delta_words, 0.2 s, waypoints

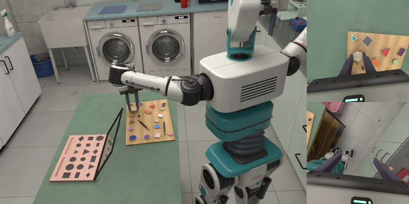R 505 572 1421, 0 100 0, 93 0 37, 128. L -193 929 1364, 0 100 1, 96 0 29, 36. Base. Camera 963, -5 55 83, 100 8 0

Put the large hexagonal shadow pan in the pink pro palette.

R right 0 L left 40 up 30 near 50 tipnear 1 ccw 9 tipright 1 close 36 B500500500
